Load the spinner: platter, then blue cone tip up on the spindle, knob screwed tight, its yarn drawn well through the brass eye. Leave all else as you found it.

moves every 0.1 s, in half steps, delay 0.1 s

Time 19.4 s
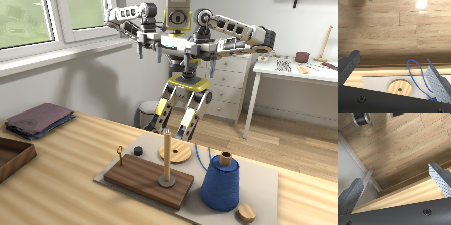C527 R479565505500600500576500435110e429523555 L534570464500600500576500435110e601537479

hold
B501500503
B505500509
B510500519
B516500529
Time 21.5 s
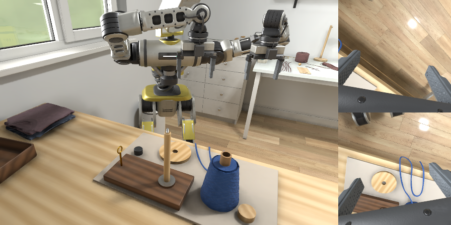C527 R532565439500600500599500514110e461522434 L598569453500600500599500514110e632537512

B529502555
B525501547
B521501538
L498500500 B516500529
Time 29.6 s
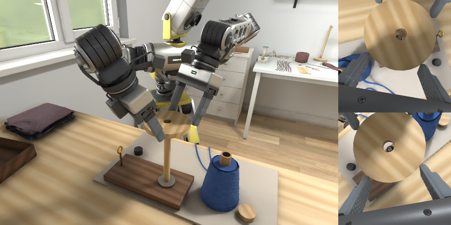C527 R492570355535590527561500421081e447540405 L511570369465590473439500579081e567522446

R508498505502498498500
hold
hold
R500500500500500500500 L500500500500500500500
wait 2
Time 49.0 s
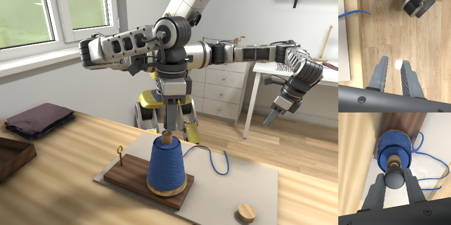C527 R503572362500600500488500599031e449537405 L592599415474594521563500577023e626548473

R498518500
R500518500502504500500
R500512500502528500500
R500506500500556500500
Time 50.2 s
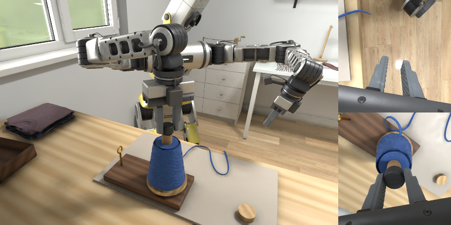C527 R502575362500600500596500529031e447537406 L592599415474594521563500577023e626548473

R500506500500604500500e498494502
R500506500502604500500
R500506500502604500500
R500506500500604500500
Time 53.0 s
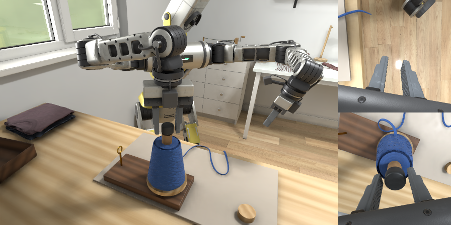C527 R502576362500600500597500523042e446538405 L592599415474594521563500577023e626548473

R500498500500390500500
R500500500500390500500
R500500500500392500500e500502500
R500502500500392500500
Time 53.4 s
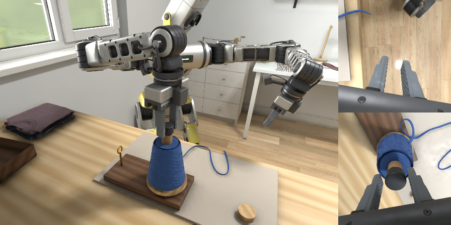C527 R502576362500600500551500586042e447539405 L592599415474594521563500577023e626548473

R500500500500392500500
R500500500500390500500
R500500500500390500500e500500500
R500500500500392500500
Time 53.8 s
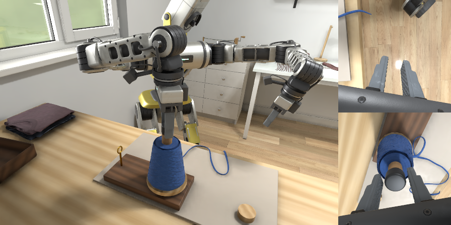C527 R502576362500600500473500596042e447540405 L592599415474594521563500577023e626548473

R500500500500392500500
R500500500500390500500
R500500500500390500500e500500500
R500500500500392500500
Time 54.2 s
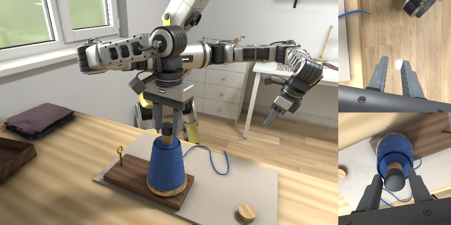C527 R502576362500600500412500547042e447541405 L592599415474594521563500577023e626548473

R500500500500394498500
R500502500500406500500
R500500500500426500474
R502498500500454500500e500496502
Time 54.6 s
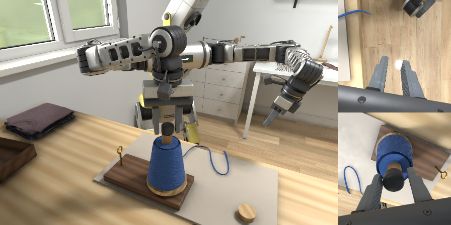C527 R502576362500600500403500477037e447541404 L592599415474594521563500577023e626548473

R498500498500484500500
R498500498500524500500
R498500498500558500500
R498500498500586500500
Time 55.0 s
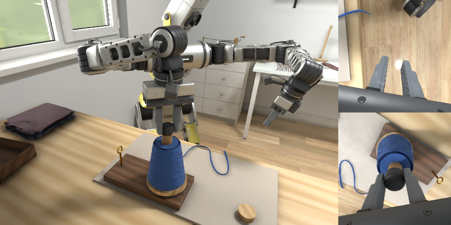C527 R502576362500600500403500476031e447541404 L592599415474594521563500577023e626548473

R498500498500604500500e498494502
R498500498500612500500
R498500498500612500500
R498500498500612500500e496494502
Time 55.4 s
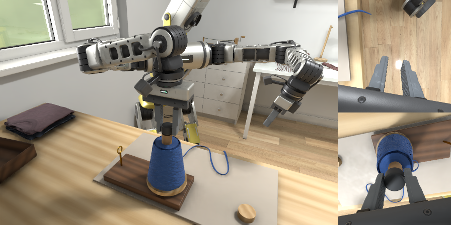C527 R502576362500600500412500548031e447540405 L592599415474594521563500577023e626548473

R498500498500612500500
R500500498500614500500
R500500498500614500500
R500500498500612500500e498492502
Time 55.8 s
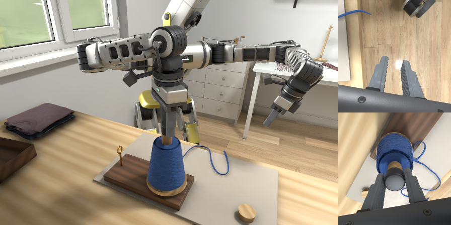C527 R502576362500600501474499597031e447540405 L592599415474594521563500577023e626548473

R500500498500612500500
R500500498500612500500
R500500498500612502500
R500500498500612502500e500492504
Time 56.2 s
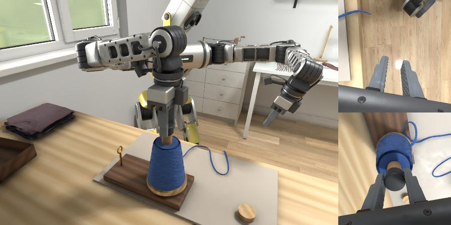C527 R502576362500600500552500585031e446539405 L592599415474594521564500577023e626548473

R500500498500614500500
R498500498500614500500
R498500498500612500500e498492502
R498500498500612500500
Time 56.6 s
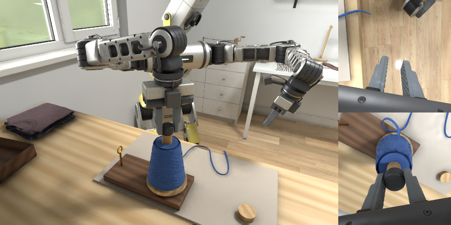C527 R502576362500600500598500520031e446538405 L592599415474594521563500577023e626548473

R498500498500612502500
R498500498500612502500
R498500498500612502500e500488504
R498500498500614502500
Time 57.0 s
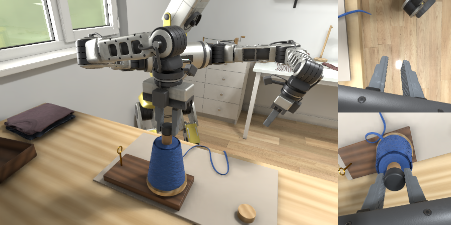C527 R502576362500600500582500443031e446537406 L592599415474594521563500577023e626548473

R498500498500614502500
R498500498500612502500
R498500498500610502500e502490504
R498500498500596502500
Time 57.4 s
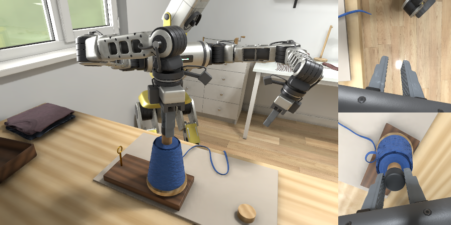C527 R502576362500600500515500401031e446535406 L592599415474594521563500577023e626548473

R498500498500578500500
R498500498500546500500
hold
hold
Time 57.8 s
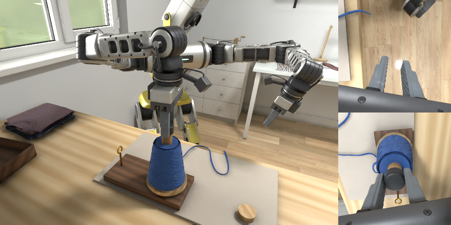C527 R502576362500600500471500404031e446534407 L592599415474594521563500577023e626548473

R498500498500474500511
R498500498500442500500
R498500500500416500500e502500498
R500500500500400500500
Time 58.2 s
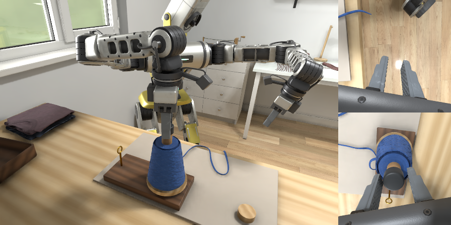C527 R502576362500600500498500400042e446535406 L592599415474594521563500577023e626548473

R502498500500392500500
R500500500500390500500
R500502502500390502500e502504498
R500500500500390500500
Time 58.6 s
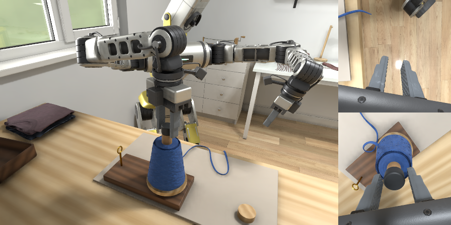C527 R502576362500600500570500428042e446536406 L592599415474594521563500577023e626548473

R500500500500390500500
R500500500500390500500e500504500
R500500500500390500500
R500500500500392500500
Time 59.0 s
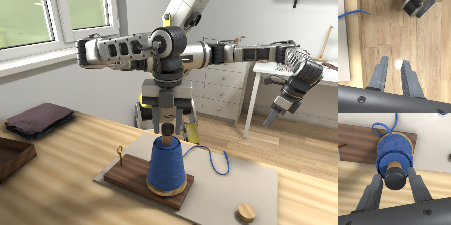C527 R502576362500600500600500501042e446537406 L592599415474594521564500577023e626548473

R500502500500392500500
R500500500500390500500e500500500
R500500500500390500500
R500498500500390500500
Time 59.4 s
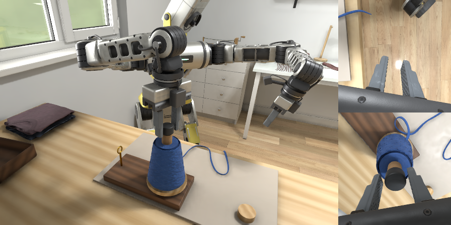C527 R502576362500600500568500573042e446538405 L592599415474594521563500577023e626548473

R500500500500390500500
R500500500500392500500e500502500
R500500500500392500500
R500500500500390500500
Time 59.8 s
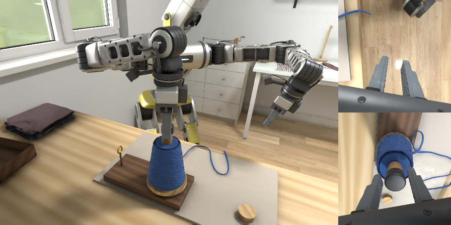C527 R502576362500600500495500600042e447539405 L592599415474594521563500577023e626548473

R500502500500390500500
R500500500500390500500e500500500
R500500500500390500500
R500498500500392498500
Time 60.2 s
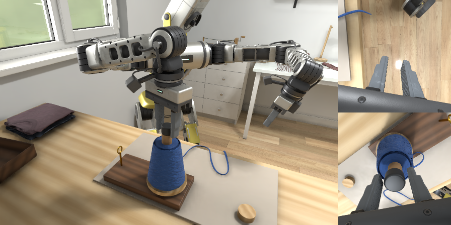C527 R502576362500600500424499565042e447540405 L592599415474594521563500577023e626548473

R500500500500392500500
R500500500500394500500e500500500
R500500500500406500500
R500500500500424498474
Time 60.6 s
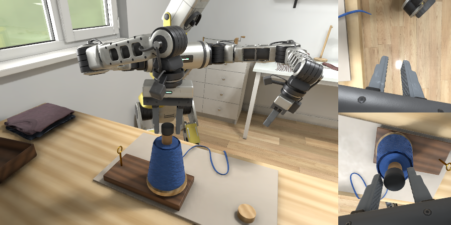C527 R502576362500600500400500492042e447541404 L592599415474594521563500577023e626548473

R500500500500454500500
hold
R498500498500524500500
R498500498500558500500
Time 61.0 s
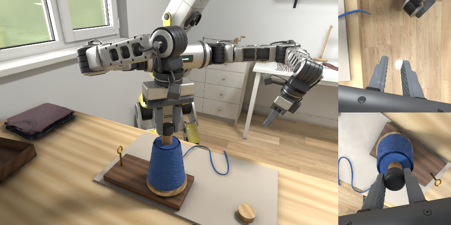C527 R502576362500600501406500467030e447541404 L592599415474594521563500577023e626548473

R498500498498586500500e496492502
R498500498498602500500
R498500498500610502500
R498500498500612500500e498492502
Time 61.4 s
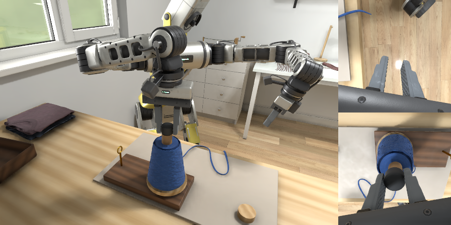C527 R502576362500600500404500529030e447541405 L592599415474594521563500577023e626548473

R498500498500612500500
R498500498500612502500
R498500498500614500500
R498500498500614500500e498494502
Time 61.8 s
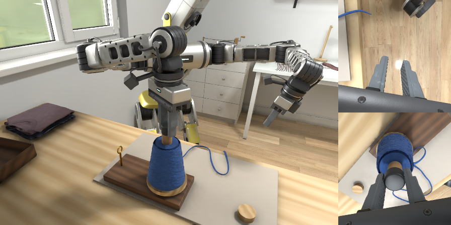C527 R502576362500600500456500590030e447540405 L592599415474594521563500577023e626548473

R498500498500612502500
R498500498500612502500
R498500498500612500500e498492502
R498500498500612500500
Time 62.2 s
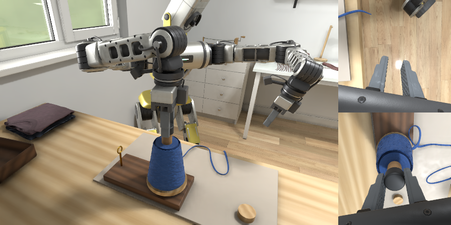C527 R502576362500600500535500594030e447539405 L592599415474594521563500577023e626548473

R498500498500612500500
R498500498500612500500
R498500498500612500500e500492502
R498500498500612500500
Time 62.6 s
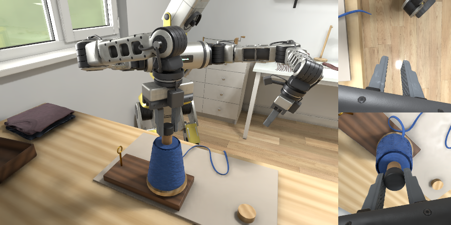C527 R502576362500600500595500530030e446538405 L592599415474594521563500577023e626548473

R498500498500612500500
R498500498500612500500e500492502
R498500498500612500500
R498500498500614500500
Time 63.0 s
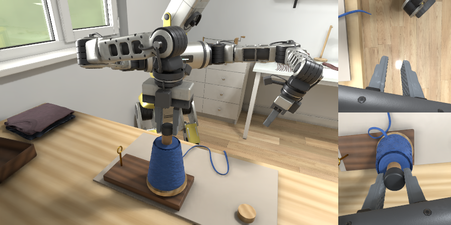C527 R502576362500600500592500460030e446537406 L592599415474594521563500577023e626548473

R498500498500614500500e500490502
R498500498500612500500
R498500498500612500500
R498500498500610500500
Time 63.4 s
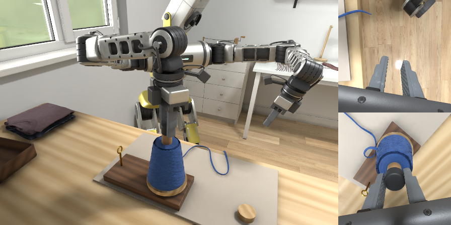C527 R502576362500600500534500406030e446535406 L592599415474594521563500577023e626547473

R498500498500596500500e500490504
R498500498500578500500
R498500498500546500500
R498500498500518500500
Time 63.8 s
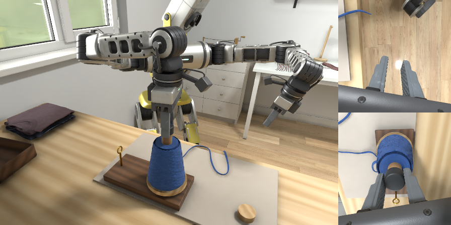C527 R502576362500600500472500404030e446534407 L592599415474594521563500577023e626548473

hold
hold
R498500498500472500512
R498500498500438500500
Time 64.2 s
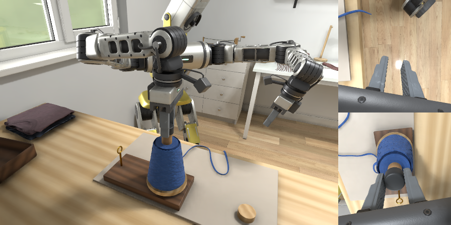C527 R502576362500600500471500404030e446534407 L592599415474594521563500577023e626548473

R500500500500412500500
R500500500500398500500e502502498
R500500500500390500500
R500500500500388500500
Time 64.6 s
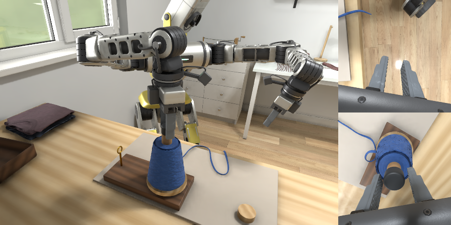C527 R502576362500600500537500407042e446535406 L592599415474594521563500577023e626548473

R500502502500388500500
R500500500500388500500e500502500
R500500500500388500500
R502498500500388500500
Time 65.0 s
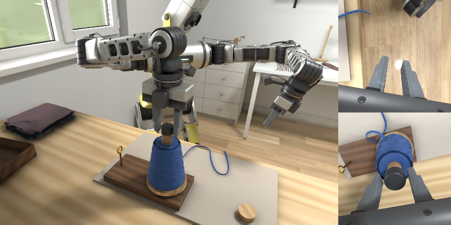C527 R502576362500600500597500474042e446537406 L592599415474594521563500577023e626548473

R500500500500390500500
R500500500500390500500e502502498
R500500500500388500500
R500500500500388500500
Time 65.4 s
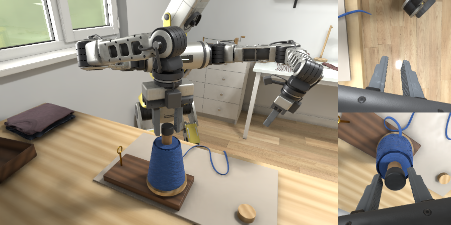C527 R502576362500600500590500544042e446538405 L592599415474594521563500577023e626548473

R500502500500388500500e498504500
R500500500500388500500
R500498500500388500500
R500500500500388500500
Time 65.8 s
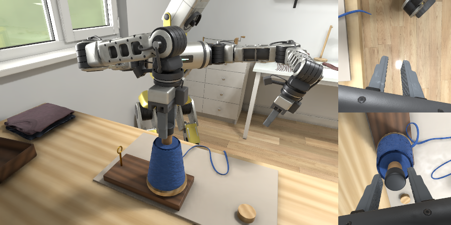C527 R502576362500600500529500596042e446539405 L592599415474594521563500577023e626548473

R500502500500388500500e500502500
R500500500500388500500
R500500500500390500500
R500500500500390500500e498504500
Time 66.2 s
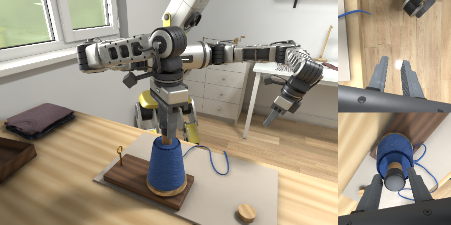C527 R502576362500600500441500580042e447540405 L592599415474594521563500577023e626548473

R500500500500388500500
R500500500500388500500
R500500500500388500500e500502500
R500500500500390500500
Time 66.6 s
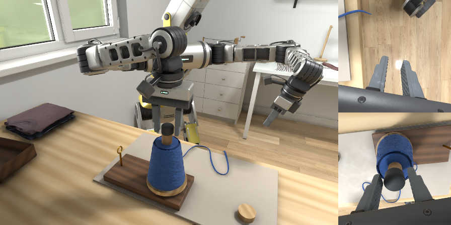C527 R502576362500600500402500521042e447541404 L592599415474594521563500577023e626548473

R500500500500404500500
R500500500500424500473
R500500500500454498500
R498500500500484500500
